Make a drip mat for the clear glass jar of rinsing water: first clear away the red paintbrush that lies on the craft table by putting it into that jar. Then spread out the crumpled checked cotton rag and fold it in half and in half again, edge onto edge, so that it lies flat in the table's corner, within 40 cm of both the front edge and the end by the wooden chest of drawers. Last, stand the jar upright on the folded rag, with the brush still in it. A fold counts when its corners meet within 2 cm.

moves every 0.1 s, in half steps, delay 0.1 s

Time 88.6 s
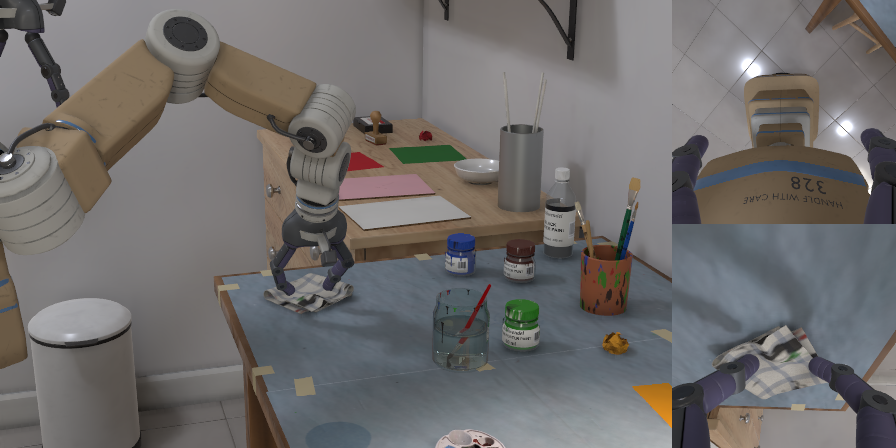C519 R491645601490591540403500475042t500471646i500529647e451554567 L394573593500600500587500450126t500575646i500426647e340528599

R498496502500500500500
hold
hold
hold
R496498499492508499500t500505500i500495500
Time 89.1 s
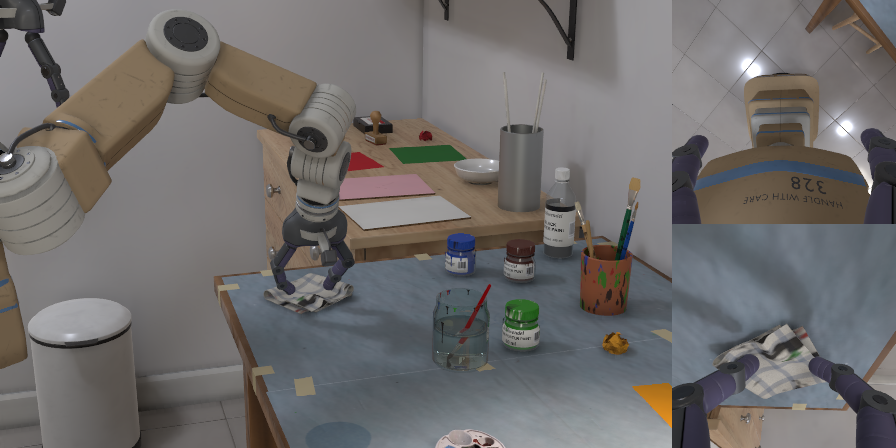C519 R491645602490591539403500475042t500471646i500529647e452554567 L394573593500600500587500450126t500575646i500426647e340528599

R494498499484516496500
R492498501479524495500i500495500
R490500502473528494500t500505500i500495500
R489500504471530491500t500505500i500495500
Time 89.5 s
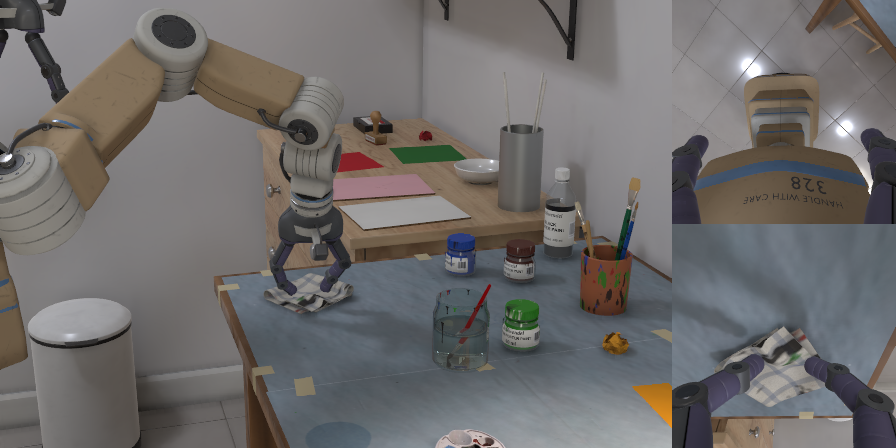C519 R490646602496595531401500486033t500475646i500525647e446554570 L394573593500600500587500450126t500575646i500426647e340528599

R490502502471532491500t500501500i500498500
R492506501477526494500t500504499i500493498
R494510499484518496500t500500501i500499500
R496514499492508497500t500504499i500493498
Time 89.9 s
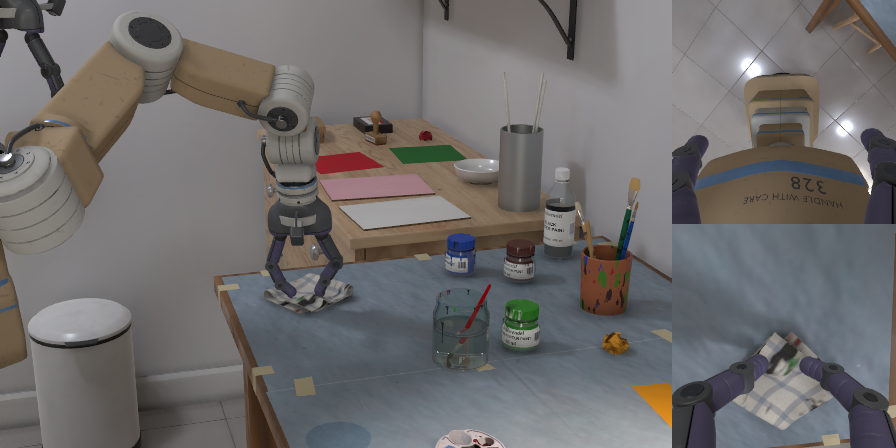C519 R489647602505599512400504506025t500479646i500521647e439556573 L394573593500600500587500450126t500575646i500426647e340528599

R496516499496502499500t500508498i500489497
R498516500t500501500i500501501
R498510500t500498501
R498504498i500507502
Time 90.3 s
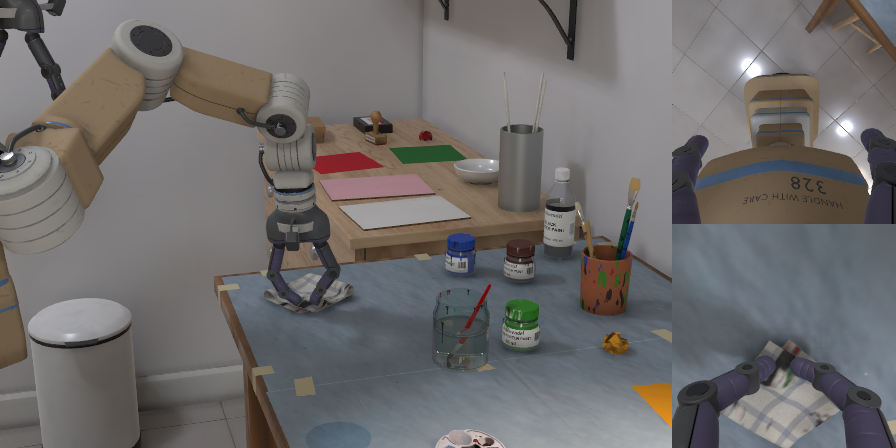C519 R489651602506600508401505510011t500485645i500512644e439558574 L394574593500600500587500450126t500575646i500426647e340528599

R496500497t500497501
Rt500497501i500504501
Ri500505502
Rt500503501i500498502
Rt500504500i500498501
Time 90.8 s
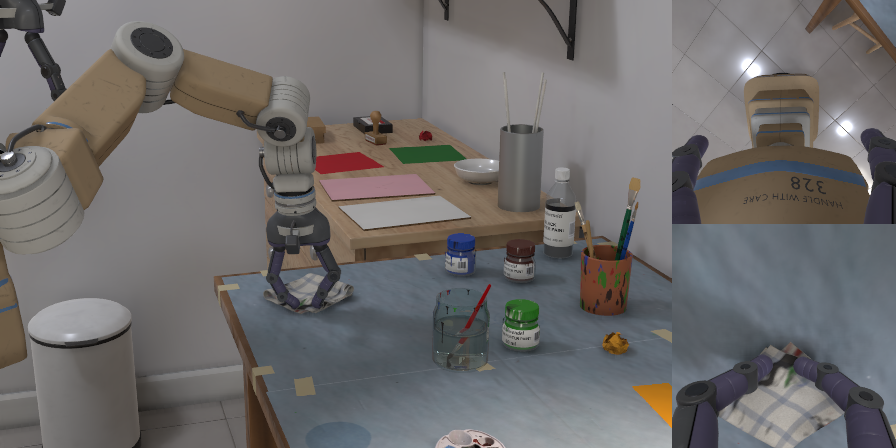C519 R489652602506599508401505510017t500482646i500516646e439559575 L394573593500600500587500450126t500575646i500426647e340528599

Rt500501500i500499500
Rt500507498i500491497
Rt500510496i500486494
Rt500511496i500485494
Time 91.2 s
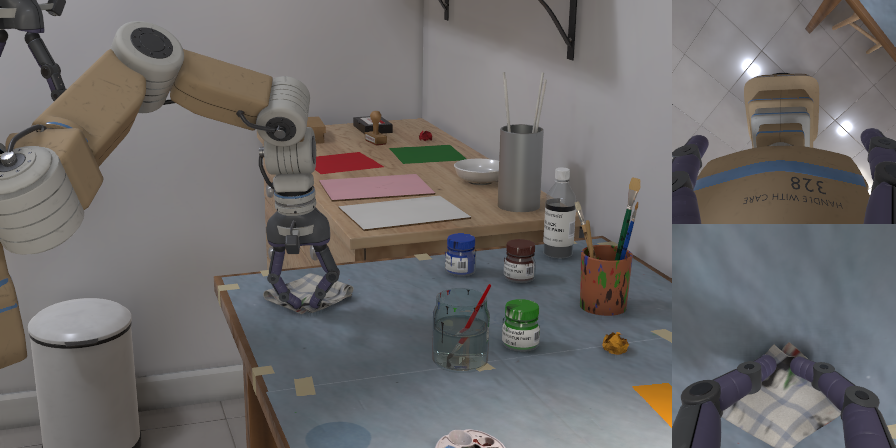C519 R489652602506600508401505510008t500487645i500511645e439559575 L394574593500600500587500450126t500575646i500426647e340528599

Ri500490496
R498498500t500504499i500494498
R498500500t500503499i500496499
Rt500502500i500498500
Rt500500501i500499500
Ri500501501
Rt500499501
Ri500501501
Ri500501501
Rt500498501
Ri500502501
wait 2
R496486497502498500500
R499472496504494501500t500496501i500504501
